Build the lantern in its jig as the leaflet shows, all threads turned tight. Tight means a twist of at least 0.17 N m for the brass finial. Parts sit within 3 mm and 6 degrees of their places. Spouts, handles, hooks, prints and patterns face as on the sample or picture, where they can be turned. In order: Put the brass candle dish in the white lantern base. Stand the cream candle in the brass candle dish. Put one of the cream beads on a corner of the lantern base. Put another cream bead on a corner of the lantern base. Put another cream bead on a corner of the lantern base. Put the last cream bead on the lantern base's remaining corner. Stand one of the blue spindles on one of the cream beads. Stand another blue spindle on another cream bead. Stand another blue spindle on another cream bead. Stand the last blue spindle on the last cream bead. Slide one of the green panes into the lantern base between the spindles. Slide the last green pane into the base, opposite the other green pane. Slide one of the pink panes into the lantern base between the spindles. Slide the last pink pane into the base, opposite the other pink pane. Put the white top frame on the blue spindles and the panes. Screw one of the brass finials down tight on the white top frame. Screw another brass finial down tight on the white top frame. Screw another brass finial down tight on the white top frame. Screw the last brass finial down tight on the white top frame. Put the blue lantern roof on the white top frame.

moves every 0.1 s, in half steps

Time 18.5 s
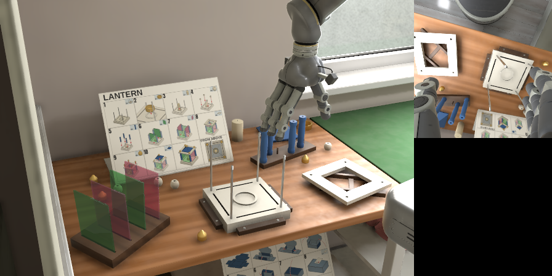C526 R558631546500600500416500445152t500408676i530590678m500590678r470590678e605505480

hold
B502500504
B506500515
B513500529
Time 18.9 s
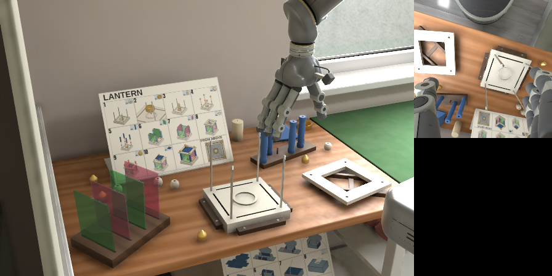C526 R554630545500600500418500443152t500408676i530590678m500590678r470590678e604505481

B519501543
R496502499 B524501555
B528502563
B530502568
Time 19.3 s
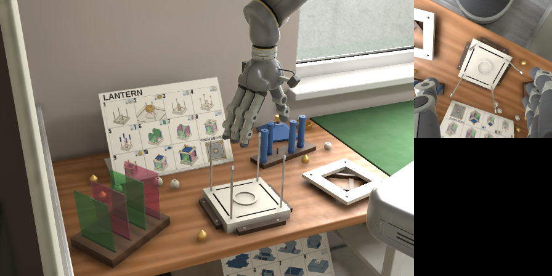C526 R532631539500600500427500432152t500408676i530590678m500590678r470590678e591505483

R498500500 B531502571
B532502571
B531502569
B528502563
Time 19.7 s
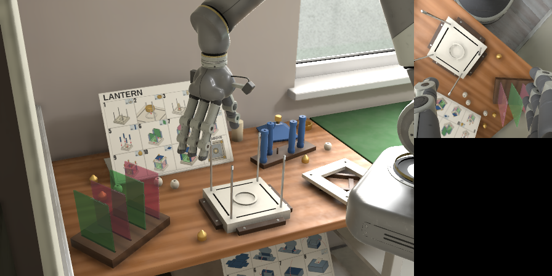C526 R499631523500600500446500416152t500408676i530590678m500590678r470590678e572505483

B523501553
B518501541
B513501529
R502498502 B507501515
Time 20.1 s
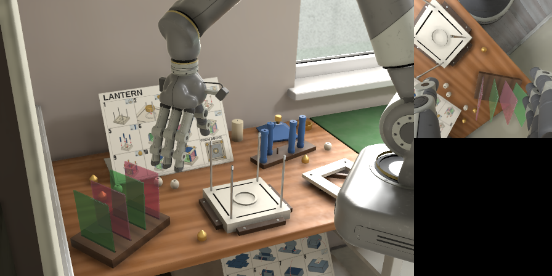C526 R486631513500600500456500410152t500408676i530590678m500590678r470590678e561505481

R503498504
hold
hold
hold
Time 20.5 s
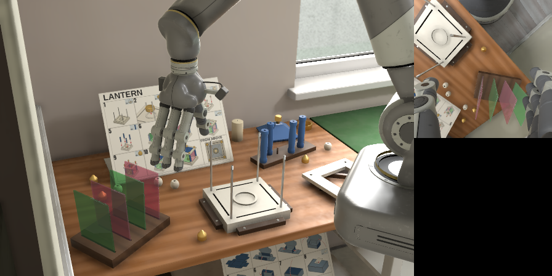C526 R486630514500600500456500410152t500408676i530590678m500590678r470590678e561505481

hold
R502500500
hold
hold
hold
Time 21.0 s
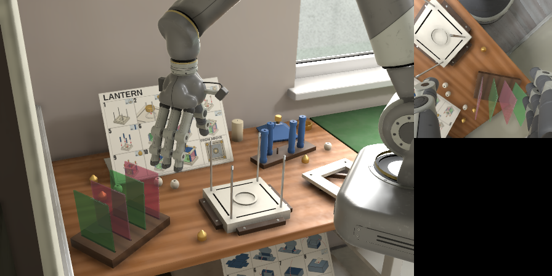C526 R486630514500600500456500410152t500408676i530590678m500590678r470590678e561505481

R500506500
R500520500e500518500
R500536500e500536500
R500546500e500544500
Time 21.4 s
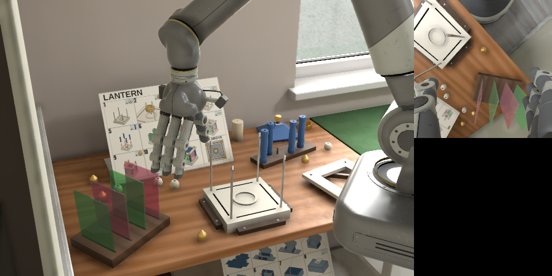C526 R486636514500600500456500410152t500408676i530590678m500590678r470590678e560509482

R500546500e498542500
R502540500e500540500
R500526500e506536497
hold
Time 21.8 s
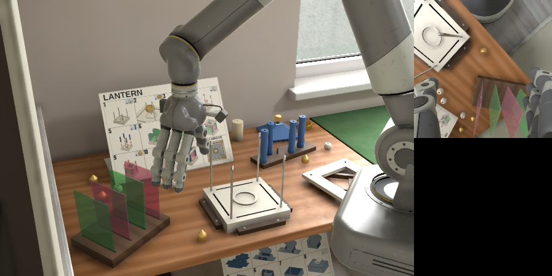C526 R486644514500600500456500410152t500408676i530590678m500590678r470590678e561518481

R500500500
hold
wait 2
Ri500501500r500501500
Ri500508497r500508497
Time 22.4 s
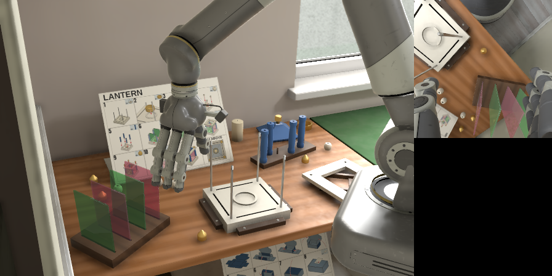C526 R486644513500600500456500410152t500408676i530591678m500590678r470591678e561518481

Ri500517491r500517491
Ri500528483r500528483
Ri500524485r500524485
Ri500518487r500518487
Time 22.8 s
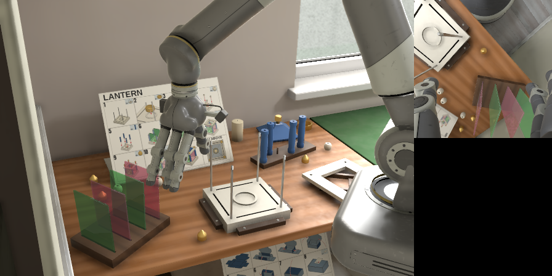C526 R486644513500600500456500410152t500407676i530616664m500590678r470616664e561518481

Ri500509492r500509492
Ri500505496r500505496
hold
R502498502500502500500t500506500m500494500
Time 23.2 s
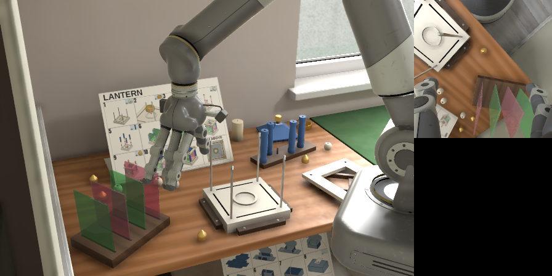C526 R486644513500600500456500410152t500407676i530625657m500590678r470625657e561518481

R505488507500506500500t500512500m500488500
R509472517500512500500t500511500m500489500
R518450531500520498500t500510499m500490499
R527432544497530496500t500508499m500490499
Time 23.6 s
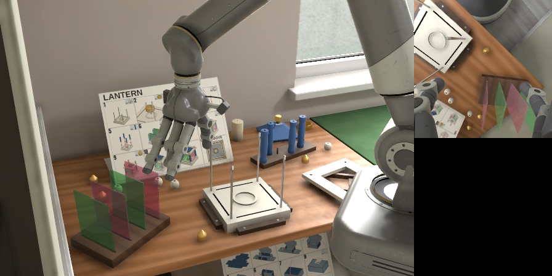C526 R488638517500600500447500415135t500419676i530625657m500577678r470625657e564517480

R533424555497538496500t500507500m500489500
R539426564497544496500t500506500m500488500
R539434566497546496500t500507500m500487500
R539442566495546497500t500507500m500488500
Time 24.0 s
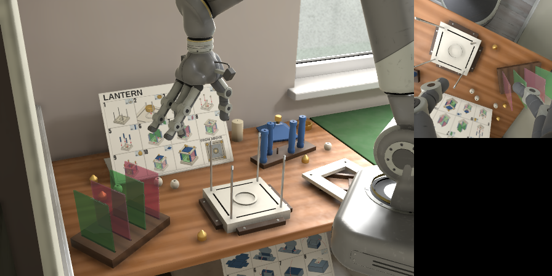C526 R496622530502600498423500436112t500427676i530625657m500563678r470625657e570515480

R540450568495546497500t500508499m500488500
R542458567497546496500t500508499m500495500
R542466567497546496500t500509500m500495500
R542472567496548499500t500509500
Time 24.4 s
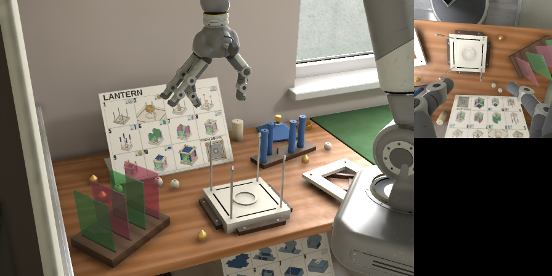C526 R506612545502600494406500467094t500436676i530625657m500553678r470625657e572515483

R539478566496546499500t500510500
R541482565496546499500t500502500i500499501m500493500r500499501
R541488565496546499500t500498500i500499500m500499500r500499500
R542492567496546501500t500502500i500499500r500499500
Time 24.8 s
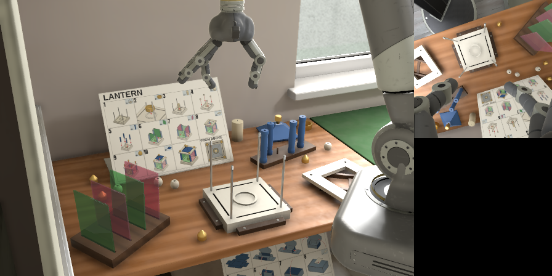C526 R515607559499599490400499502084t500442676i530624658m500548678r470624658e571517488

R541496565498546500500t500504500i500501499r500501499
R541498565498546500500m500502500
R541502565496546503500t500504500i500501500m500494500r500501500
R542506567496546503500m500501500
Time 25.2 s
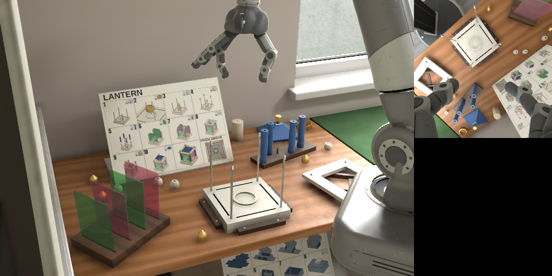C526 R523607574494599488407499537082t500445676i530626656m500550678r470626656e570519495

R544510567496546503500
R541514565498546502500
R541516565498546502500
R543518565498546502500
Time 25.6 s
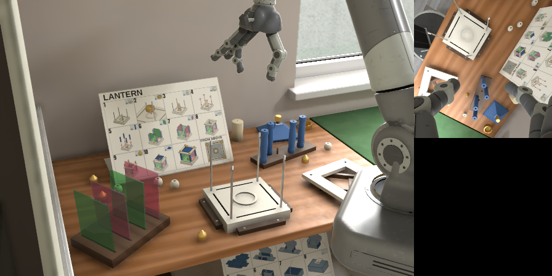C526 R533610589488599489426499568081t500446676i530624658m500551678r470624658e569523504

R541520565498546502500i500501499
R541522563499546504500
R543526565499548504500
R543528565501546504500
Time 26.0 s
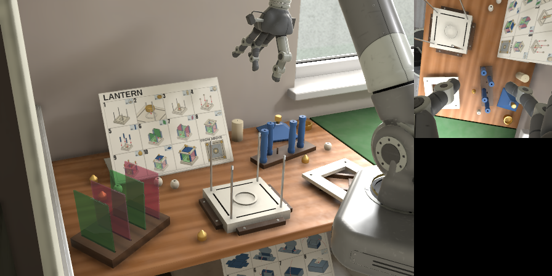C526 R542615603483598492455499589081t500446676i530623658m500551678r470624658e569528513

R541532565501546504500i500502498
R541534563501546504500
R541536563501546504500
R541538563503546504500
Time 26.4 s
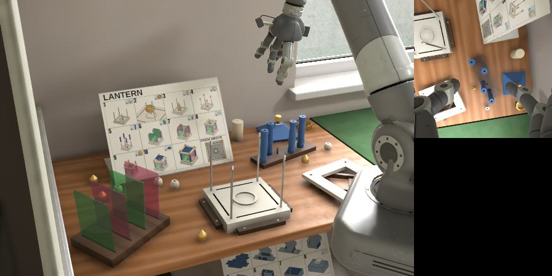C526 R551622617478598498489500599081t500446676i530623659m500551678r470624658e569535522

R541540563503546504500
R541542563503546506500
R541546565503548506500
R539548566503548504500
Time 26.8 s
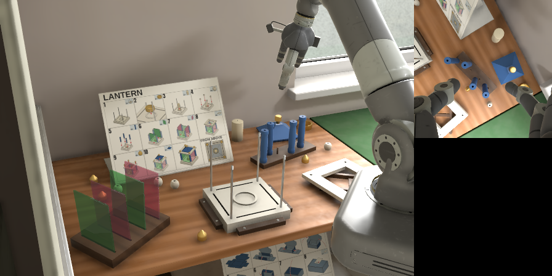C526 R559630630476597506520499598081t500446676i530623659m500551678r470624658e570543531

R539550564505546503500
R539552564505546503500e494544534
R541554563505546503500e495550536
R539560564505546503500
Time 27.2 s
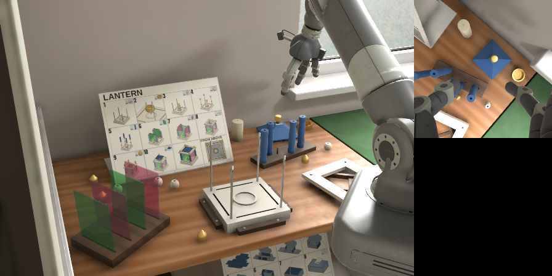C526 R568641644478596515554499584081t500446676i530623659m500551678r470624658e570554540

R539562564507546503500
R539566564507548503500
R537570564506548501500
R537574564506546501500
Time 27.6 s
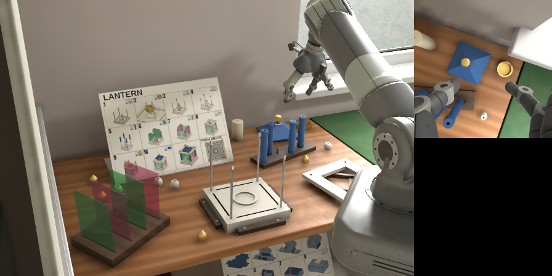C526 R577655659483595525580499560081t500446676i530623659m500551678r470624658e571569548

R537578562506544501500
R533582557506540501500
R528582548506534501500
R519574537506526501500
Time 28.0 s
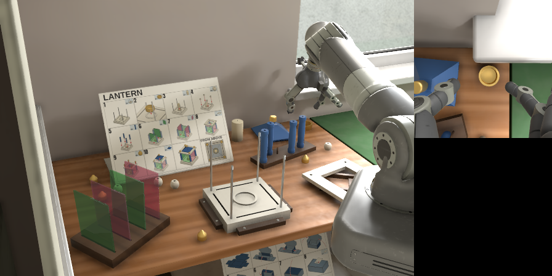C526 R585675673492595532596498529081t500446676i530623659m500551678r470624658e575588556

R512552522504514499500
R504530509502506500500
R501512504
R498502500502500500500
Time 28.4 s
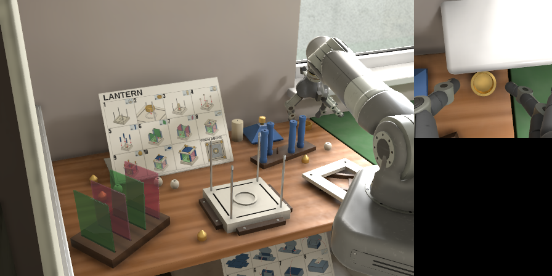C526 R587683676495594533598498522081t500446676i530623659m500551678r470624658e578596557

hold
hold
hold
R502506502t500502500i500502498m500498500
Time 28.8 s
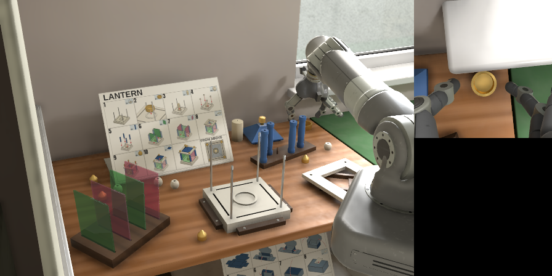C526 R587683676495594534598498522081t500446676i530623659m500551678r470624658e577596557

R505514503t500505500m500495500
R505526503
R505532503t500505500m500495500
R503528504t500505500m500495500
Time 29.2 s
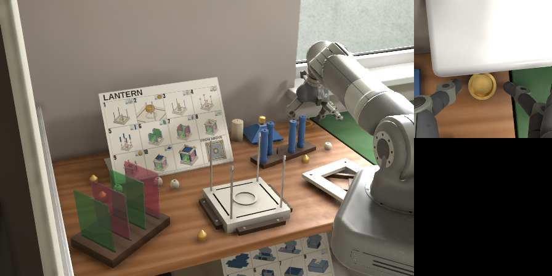C526 R588688677495594534598498522073t500451676i530622660m500546678r470624658e579600558

R502518502502502500500t500505500m500495500
Rt500505500m500495500
Rt500505500m500495500
Rt500505500m500495500
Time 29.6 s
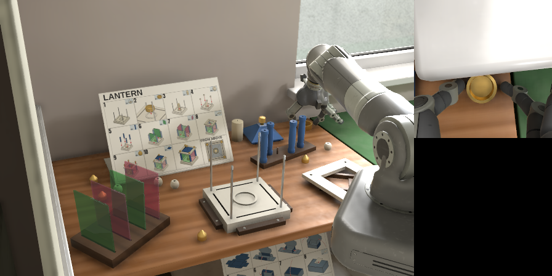C526 R588690677495594534598497521062t500456676i530622660m500541678r470624658e579601558

Rt500505500m500495500
Rt500505500m500495500
Rt500505500m500495500
Rt500505500m500495500
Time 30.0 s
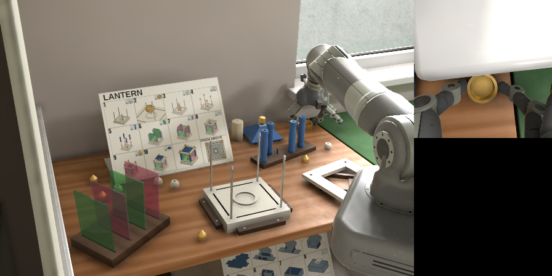C526 R588690677495594534598497521052t500460676i530622660m500536678r470624658e579601558

Rt500501500m500499500
Rt500508498i500501499m500488497r500499501
Rt500515496i500497502m500477493r500495504
R500498500t500520494i500493505m500470490r500491507
R500488500i500492506r500491507
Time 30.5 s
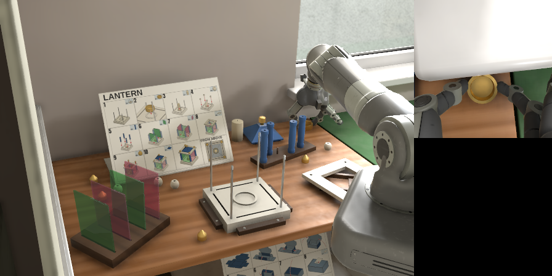C526 R588691677495594534598497521048t500462676i530618663m500534678r470621661e579601558

R499472496500498500500t500520494i500495504m500470490r500492506
R492450481500492500500t500520495i500498501r500492505
R483432465500486500500r500492505
R474424448500478500500t500519495i500499500r500492505e453400468
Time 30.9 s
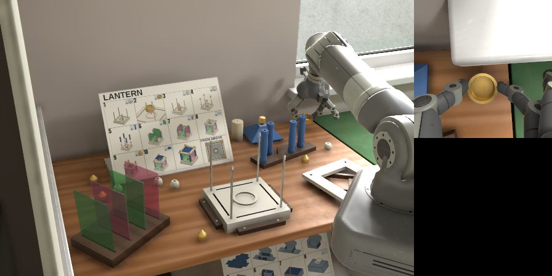C526 R587681673493594535596497527047t500463675i530608670m500534678r470609669e575589556

R469426435498474500500i500495503r500492505e457396459
R465430427498470498500i500493504r500492505
R463432424498468498500
R462436420498468500500
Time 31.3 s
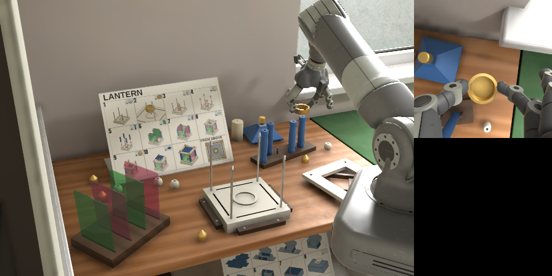C526 R579666658486594533588497547047t500463675i530603673m500534678r470600674e567566546

R462438420498468500500i500496502
R462442420496466499500
R462444418496466499500
R460446418498466500500i500497501
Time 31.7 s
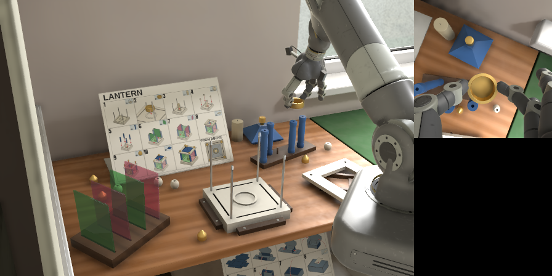C526 R571653640479594528574496567047t500463675i530599675m500534678r470599675e566547533

R459448416498464500500
R461452414496464501500
R459454414496464501500i500497501
R459456414498464498500
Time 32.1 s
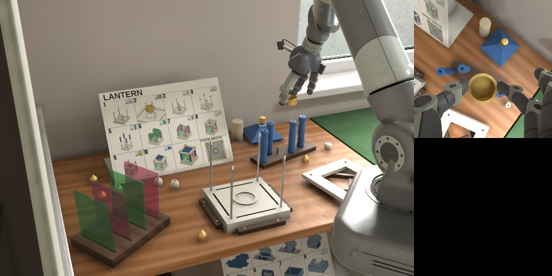C526 R562642621472594521553497584047t500463675i530596676m500534678r470599675e569533519

R456460413498462498500
R456464411498462500500
R458466410498462500500
R456472409498462500500
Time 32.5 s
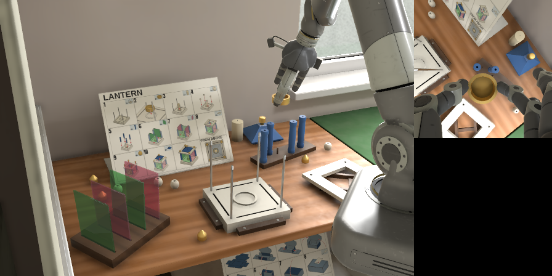C526 R553635604468594514531496595047t500463675i530595676m500534678r470599675e573523505

R454478409498460498500
R453484407498460498500
R455492407496460501500
R455502407496460501500
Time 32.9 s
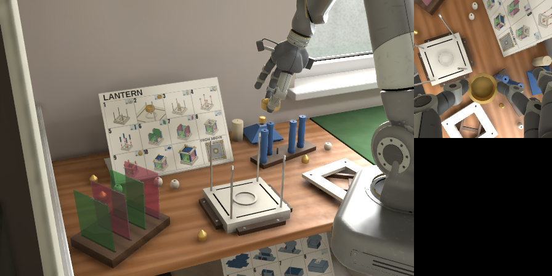C526 R542631581466594503498496600047t500463675i530595676m500534678r470599675e577517494

R454512409498462498500
R454526411498462498500
R457542415498464500500
R463558426498468500500
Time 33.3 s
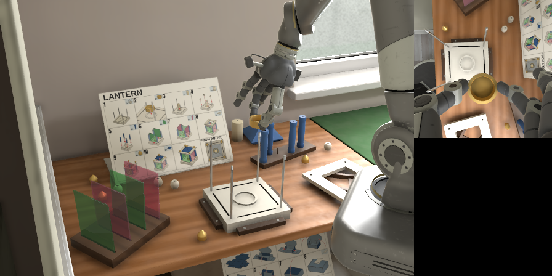C526 R533635563467594494473497596047t500463675i530595676m500534678r470599675e578515489

R467572435500472500500
R473584446500478500500
R479592457500482500500
R486598470498488500500
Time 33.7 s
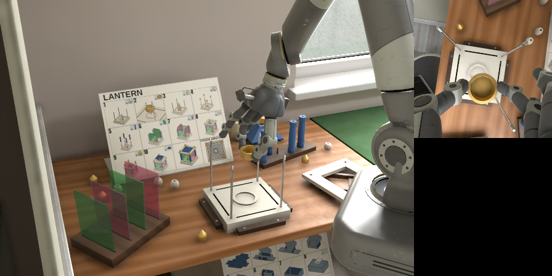C526 R526655548469594487453497588047t500463675i530595676m500534678r470599675e571518494

R490600480500492500500
R493594487500494502500e460540555
R498584492
R502562498
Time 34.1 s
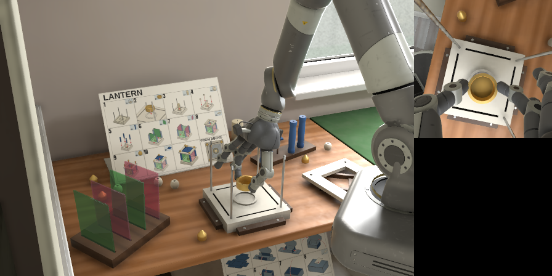C526 R524676545469594484448498586047t500463675i530595676m500534678r470599675e563527506

R502536502
R500514502
hold
hold
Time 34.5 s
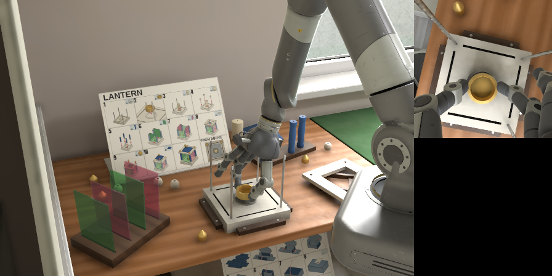C526 R524681545469594485449497586047t500463675i530595676m500534678r470599675e561530510

hold
R500504498502500500500
R498508498
R498510498
R500508500
